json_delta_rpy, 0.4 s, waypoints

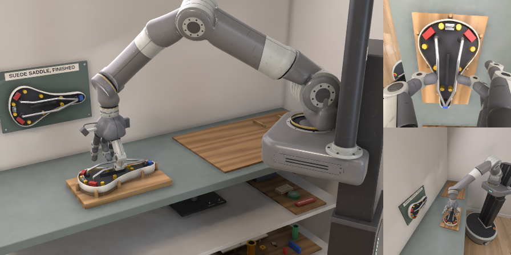R 671 145 84, 0 1 -100, 85 -53 -1, 40, tips 0 -32 159, 30 95 176, 0 31 160, -30 95 177. Base. Camera -241 1350 803, 42 -83 -37, -89 -46 -1

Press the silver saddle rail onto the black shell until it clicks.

{"arm": {"position": {"x": 0.1, "y": 0.2, "z": -2.1}, "rotation": {"roll": 0.0, "pitch": 0.1, "yaw": 0.0}, "grip": 0.32, "thumb": {"thumb_x": 0.0, "thumb_y": -5.2, "thumb_z": -0.1}, "index": {"index_x": 0.0, "index_y": 0.4, "index_z": -0.8}, "middle": {"middle_x": 0.0, "middle_y": 4.1, "middle_z": 0.7}, "ring": {"ring_x": 0.0, "ring_y": 0.5, "ring_z": -0.8}}}
